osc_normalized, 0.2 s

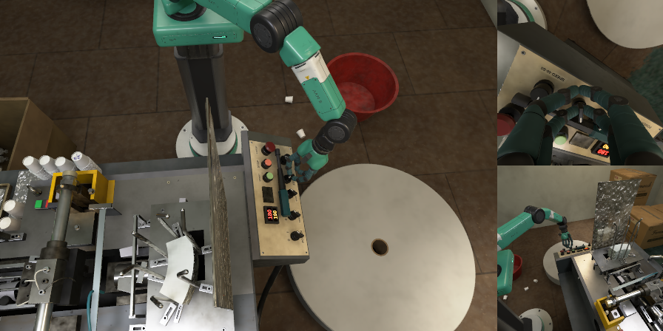R 581 318 868, 11 -36 -93, 82 56 -12, 0, tips 18 -8 146, 18 5 146, -18 11 147, -18 -10 146. Camera 983 120 1832, -42 4 -91, 9 100 1

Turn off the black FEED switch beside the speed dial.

[0.000, 0.002, 0.001, 0.000, 0.001, 0.008, 1.00, 0.000, 0.000, 0.000, 0.000, 0.000, 0.000, 0.000, 0.000, 0.000, 0.000, 0.000, 0.000]
